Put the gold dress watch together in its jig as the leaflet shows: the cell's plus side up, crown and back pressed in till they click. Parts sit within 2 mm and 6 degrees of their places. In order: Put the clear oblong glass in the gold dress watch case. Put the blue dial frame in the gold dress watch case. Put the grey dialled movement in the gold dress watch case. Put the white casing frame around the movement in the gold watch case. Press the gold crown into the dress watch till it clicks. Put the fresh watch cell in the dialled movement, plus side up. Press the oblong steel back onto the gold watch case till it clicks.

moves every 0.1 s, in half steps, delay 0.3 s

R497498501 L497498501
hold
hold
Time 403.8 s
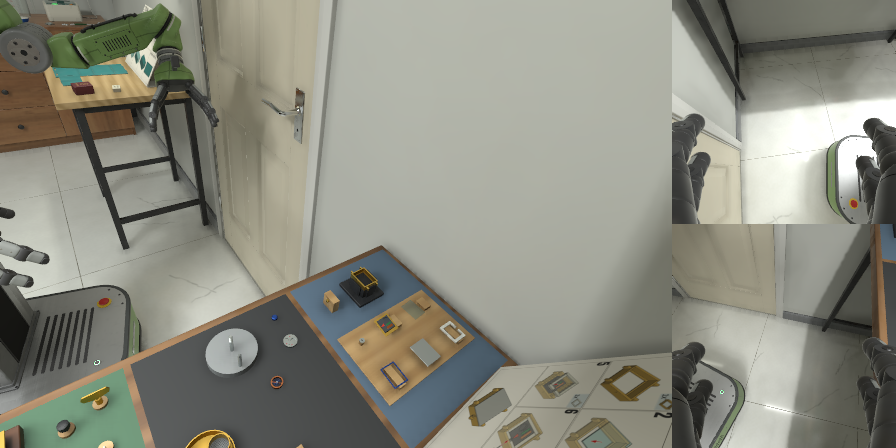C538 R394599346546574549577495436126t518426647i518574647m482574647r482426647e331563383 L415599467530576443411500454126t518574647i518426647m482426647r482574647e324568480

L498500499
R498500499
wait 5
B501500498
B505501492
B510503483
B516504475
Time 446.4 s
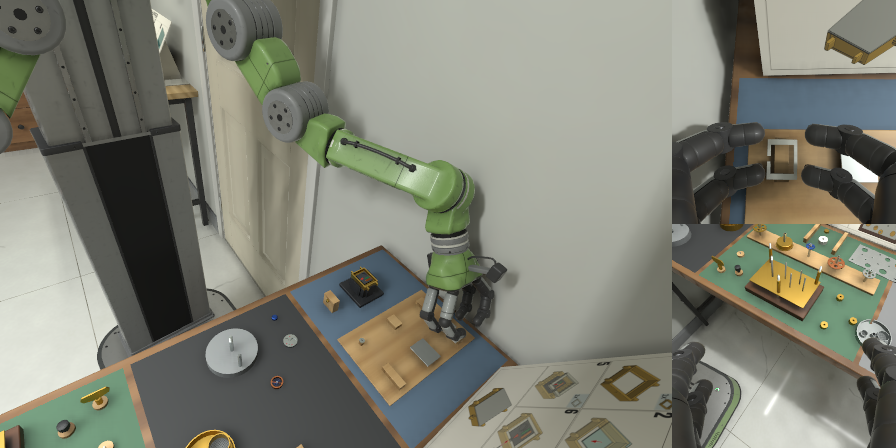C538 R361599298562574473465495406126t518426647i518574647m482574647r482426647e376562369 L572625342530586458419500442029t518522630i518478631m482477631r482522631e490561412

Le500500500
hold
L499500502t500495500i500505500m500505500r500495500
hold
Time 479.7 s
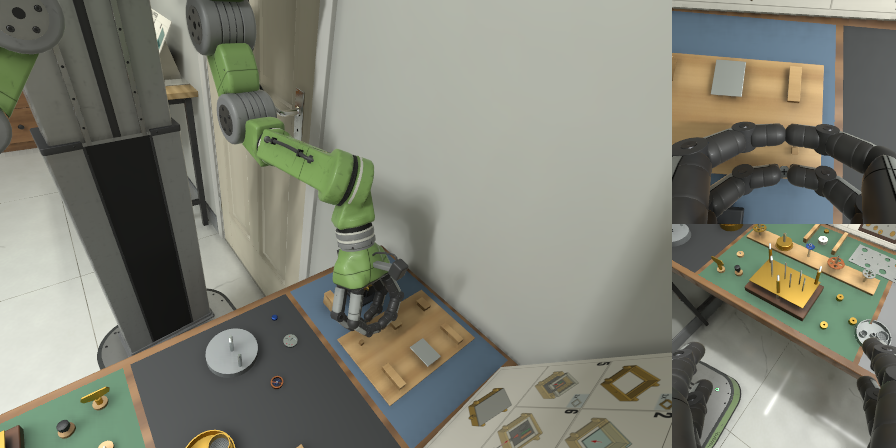C538 R361599298562574473465495406126t518426647i518574647m482574647r482426647e376563369 L531621339529588463425498434000t518507630i518494630m482491631r482511631e465571422

L504494552510466513500
L505496550511466511500
L504498552509466510500
L503502554509466508500
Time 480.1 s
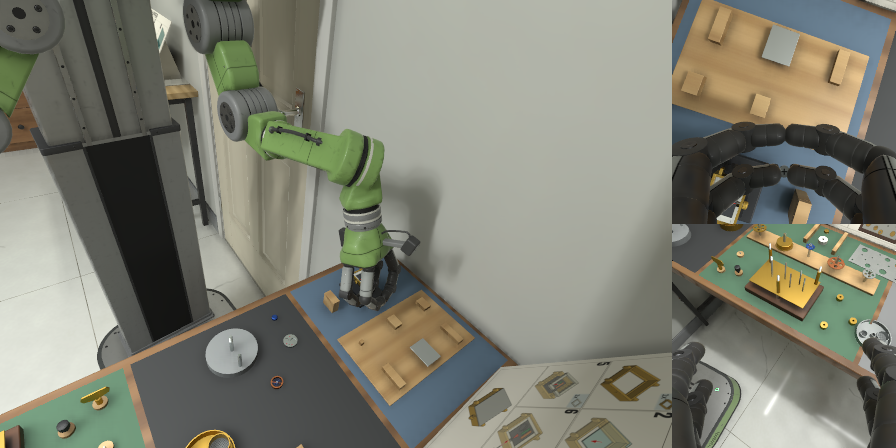C538 R361599298562574473465495406126t518426647i518574647m482574647r482426647e376563369 L533619351527593476443495418000t518507630i518494630m482491631r482511631e465570423

L503504554509466508500
L502508546507474505500
L500512537506486502500
L500508522504494502500
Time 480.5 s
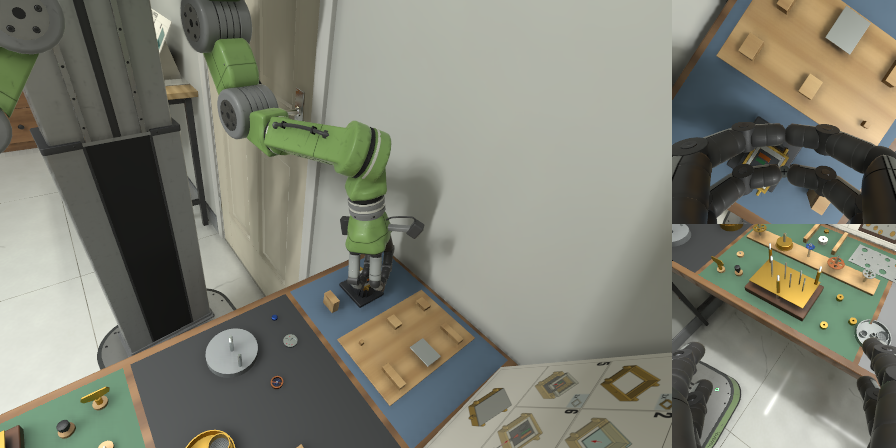C538 R361599298562574473465495406126t518426647i518574647m482574647r482426647e376563369 L534619362525596489467497406000t518507630i518494630m482491631r482511631e465570424

hold
hold
hold
Lm500504498
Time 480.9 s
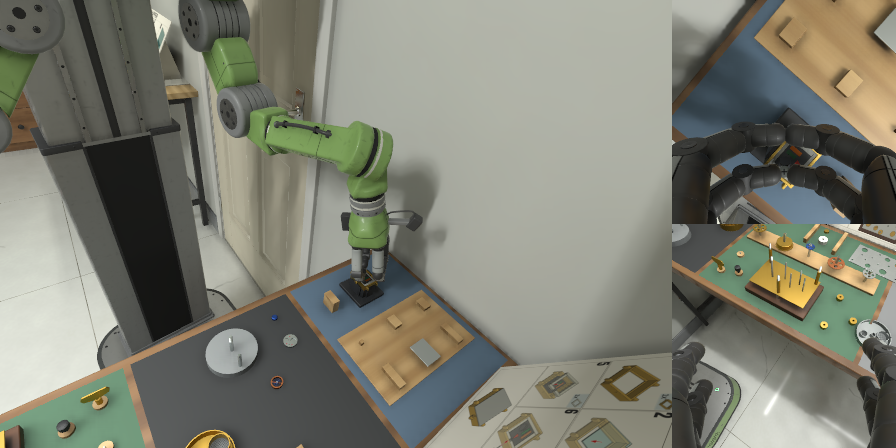C538 R361599298562574473465495406126t518426647i518574647m482574647r482426647e376563369 L534621369523597494476500403000t518507630i518494630m482491631r482511631e464570426

hold
hold
hold
hold
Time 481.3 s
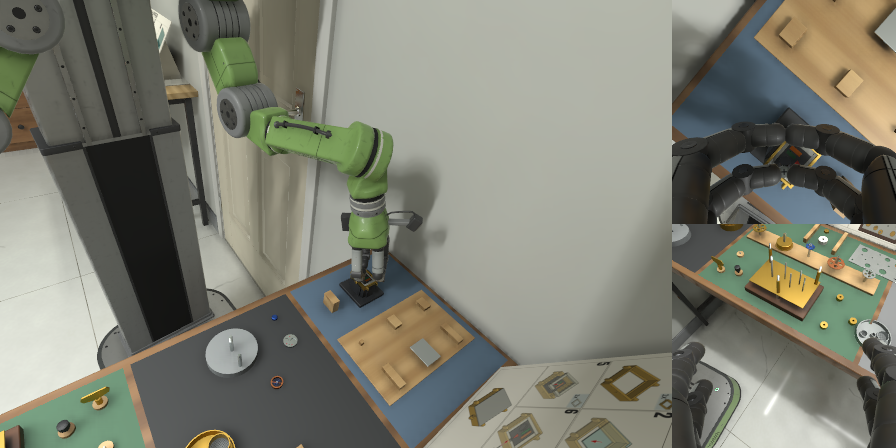C538 R361599298562574473465495406126t518426647i518574647m482574647r482426647e376563369 L534621369523597494476500403000t518507630i518494630m482491631r482511631e464570426

hold
hold
hold
hold
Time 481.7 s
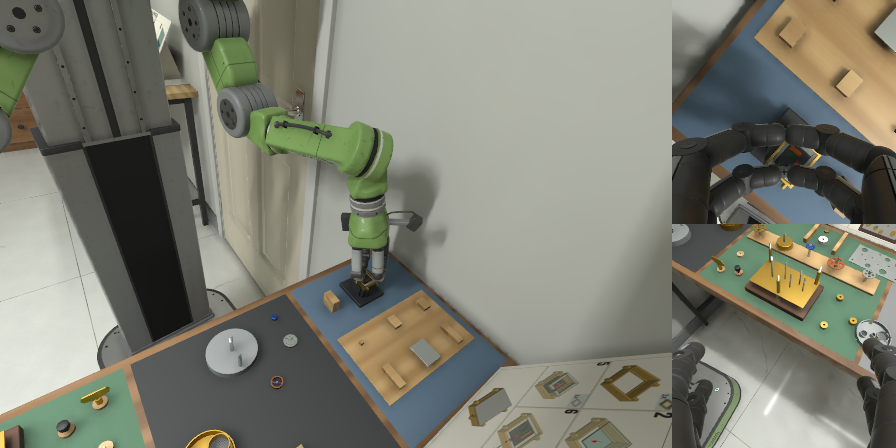C538 R361599298562574473465495406126t518426647i518574647m482574647r482426647e376563369 L534621369523597494476500403000t518507630i518494630m482491631r482511631e464570426

hold
hold
hold
hold
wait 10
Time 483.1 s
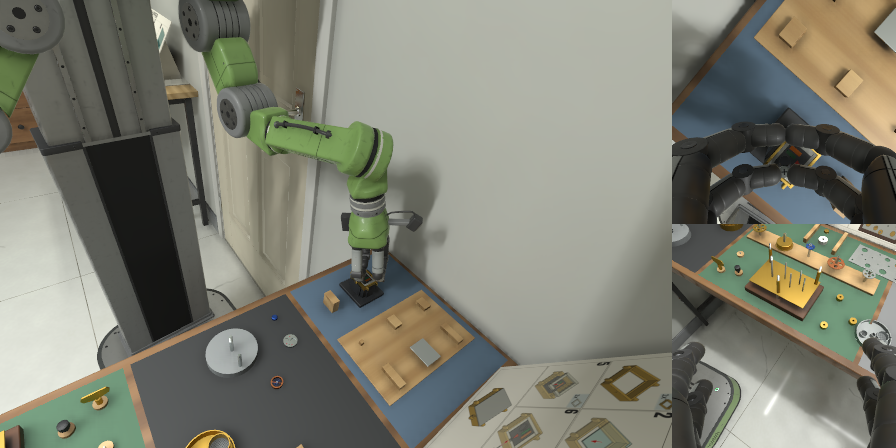C538 R361599298562574473465495406126t518426647i518574647m482574647r482426647e376563369 L534621369523597494476500403000t518507630i518494630m482491631r482511631e464570426

hold
L501500503
L504504502
L506508500501498503500
L504508500501498507500
L502506501501500507500
L502502501500500504500
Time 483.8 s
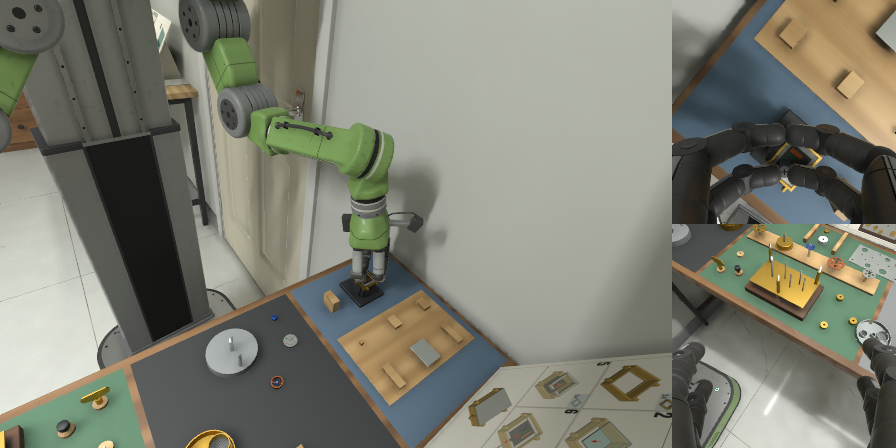C538 R361599298562574473465495406126t518426647i518574647m482574647r482426647e376563369 L534622369523597495476500403000t518507630i518494630m482491631r482511631e465570425

L501500503
L501500503499500497500
L499498502499500493500
L497496503497500486500
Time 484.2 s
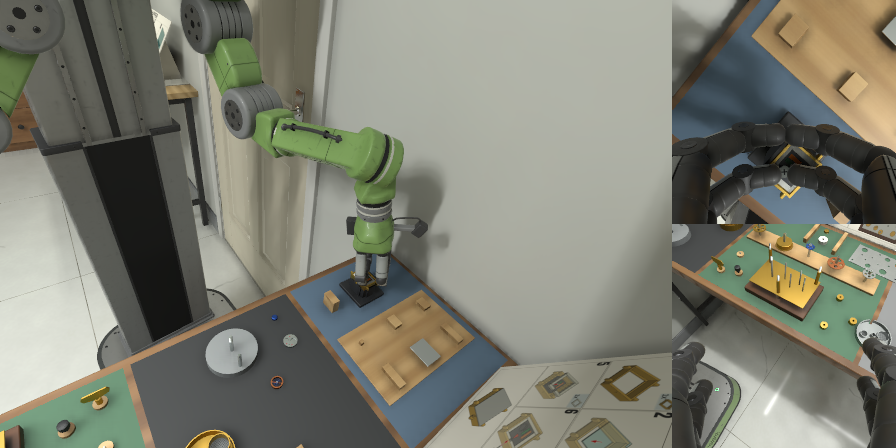C538 R361599298562574473465495406126t518426647i518574647m482574647r482426647e376563369 L535623368519598495477500403000t518507630i518494630m482491631r482511631e467569424

L497496503495500481500
L497498503497500486500t500501500i500499500m500502499r500497498
L499498502498500495500t500503501i500496501m500499500r500500499
Lt500505501i500494501m500497500r500502499
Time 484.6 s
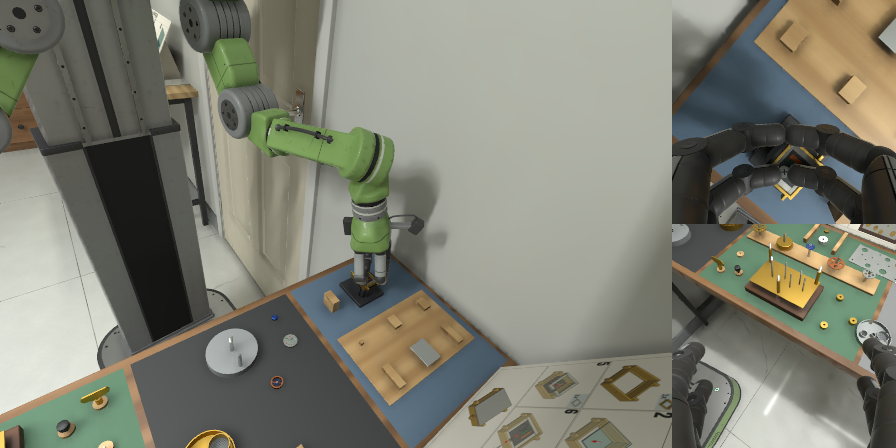C538 R361599298562574473465495406126t518426647i518574647m482574647r482426647e376563369 L535623369526596494477500403000t518507630i518494630m482491631r482511631e465570425

Lm500497500
hold
Lm500498500
L499494502
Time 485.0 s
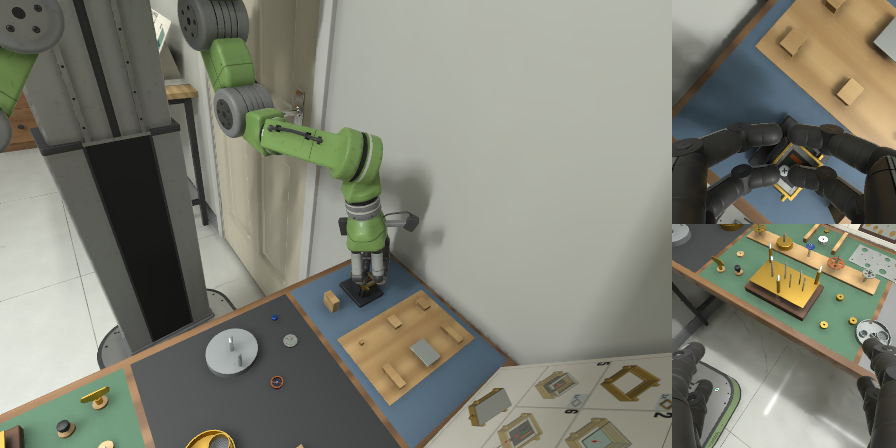C538 R361599298562574473465495406126t518426647i518574647m482574647r482426647e376563369 L535623368530595493477500403006t518511631i518489631m482489631r482511630e462571427

L499490502
L499486502
L499484502
L499488502
